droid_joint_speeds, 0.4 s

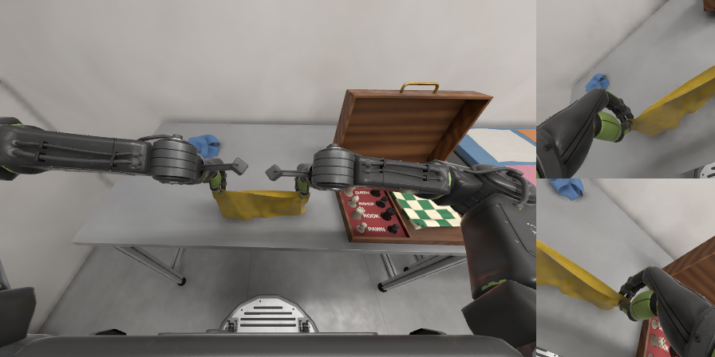R joints 76 39 -79 130 49 -98 85, 411 -98 109, -5 0 -100, 100 -1 -5, 0, tips 16 41 123, 24 56 125, 6 55 124, -10 43 56, -22 42 51. L joints 109 46 -109 133 60 -76 92, 410 138 130, -4 0 -100, -100 1 4, 0, tips 16 -43 122, 23 -55 125, 6 -53 124, -10 -43 56, -22 -41 51. Torso joints 346. Base. Head 0 49. Camera 100 0 532, 66 0 -75, 0 -100 0

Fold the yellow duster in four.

[-0.03, -0.03, -0.01, -0.29, 0.01, 0.16, -0.18, 1.00, 0.000, 0.000, 0.000, 0.000, 0.000, 0.000, 0.000, 0.000, 0.000, 0.000, 0.000, 0.000, 0.000, 0.000, 0.000, -0.07, -0.08, -0.06, -0.32, 0.07, 0.18, -0.20, 1.00, 0.000, 0.000, 0.000, 0.000, 0.000, 0.000, 0.000, 0.000, 0.000, 0.000, 0.000, 0.000, 0.000, 0.000, 0.000, -0.001, 0.000, 0.000, 0.000, 0.00, 0.00]
